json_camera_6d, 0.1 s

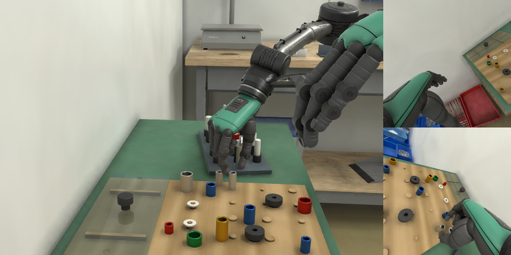R 83 75 886, -1 95 32, -79 19 -59, 17, tips 15 25 124, 15 69 125, 7 44 74, -10 40 66, -21 39 59. L 167 1 427, 0 95 30, 100 1 -2, 96, tips 15 12 123, 21 -106 124, 4 -106 125, -13 -107 122, -28 -104 102. Base. Camera 1227, 1 -95 -31
{"right": {"position": [0.083, 0.075, 0.886], "rotation": [0.618, 0.258, -0.742, -0.786, 0.192, -0.587], "gripper": 0.017, "thumb": [0.015, 0.025, 0.124], "index": [0.015, 0.069, 0.125], "middle": [0.007, 0.044, 0.074], "ring": [-0.010, 0.040, 0.066], "little": [-0.021, 0.039, 0.059]}, "left": {"position": [0.167, 0.001, 0.427], "rotation": [0.020, -0.304, 0.953, 1.000, 0.009, -0.018], "gripper": 0.096, "thumb": [0.015, 0.012, 0.123], "index": [0.021, -0.106, 0.124], "middle": [0.004, -0.106, 0.125], "ring": [-0.013, -0.107, 0.122], "little": [-0.028, -0.104, 0.102]}, "base": [0.000, 0.000, 0.000]}

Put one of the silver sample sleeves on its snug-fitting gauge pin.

{"right": {"position": [0.083, 0.088, 0.890], "rotation": [0.618, 0.258, -0.743, -0.786, 0.192, -0.587], "gripper": 0.010, "thumb": [0.015, 0.029, 0.124], "index": [0.015, 0.065, 0.125], "middle": [0.007, 0.044, 0.075], "ring": [-0.010, 0.040, 0.066], "little": [-0.021, 0.039, 0.059]}, "left": {"position": [0.167, 0.001, 0.427], "rotation": [0.019, -0.304, 0.953, 1.000, 0.009, -0.018], "gripper": 0.096, "thumb": [0.015, 0.012, 0.123], "index": [0.021, -0.106, 0.124], "middle": [0.004, -0.106, 0.125], "ring": [-0.013, -0.107, 0.122], "little": [-0.028, -0.104, 0.102]}, "base": [0.000, 0.000, 0.000]}
